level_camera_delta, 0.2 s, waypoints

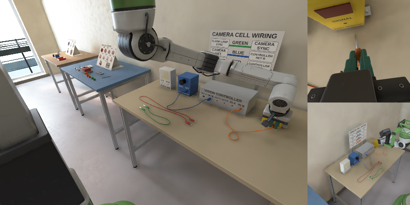R 549 528 602, 32 90 30, 68 0 -73, 11. Base. Camera 595, -4 51 86, 100 8 0

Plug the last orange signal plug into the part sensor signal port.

R504510532500500500489 B500500500
